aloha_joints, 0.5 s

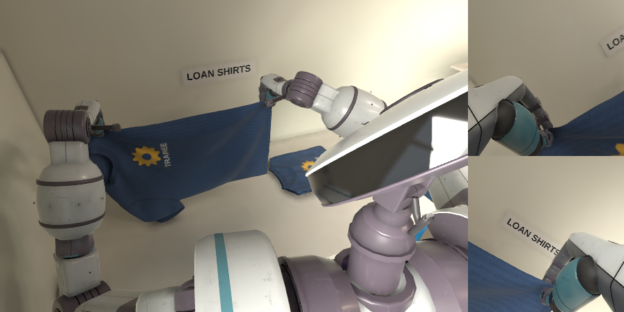R joints 86 35 -60 112 28 -75 56, 787 -18 472, 47 10 -88, 86 18 48, 0, tips 20 51 151, 25 71 154, 5 70 153. L joints 40 41 19 117 33 -85 10, 679 541 470, 46 9 -88, -87 -17 -47, 0, tips 21 -53 151, 28 -71 154, 6 -68 153. Torso joints 538. Base. Camera -130 212 959, 78 -10 -62, -13 -99 -1
[0.704, 0.710, 0.324, 2.039, 0.579, -1.478, 0.180, 0.00, 0.021, -0.053, 0.151, 0.028, -0.071, 0.154, 0.006, -0.068, 0.153, 1.500, 0.603, -1.051, 1.951, 0.485, -1.313, 0.970, 0.00, 0.020, 0.051, 0.151, 0.025, 0.071, 0.154, 0.005, 0.070, 0.153, 0.538, 0.000, 0.000, 0.000]

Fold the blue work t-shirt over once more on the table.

[0.808, 0.735, 0.290, 2.008, 0.583, -1.469, 0.186, 0.00, 0.026, -0.084, 0.136, 0.029, -0.048, 0.144, 0.007, -0.058, 0.149, 1.563, 0.581, -1.029, 1.914, 0.489, -1.300, 0.952, 0.00, 0.026, 0.082, 0.136, 0.029, 0.048, 0.143, 0.006, 0.059, 0.148, 0.538, 0.000, 0.000, 0.000]
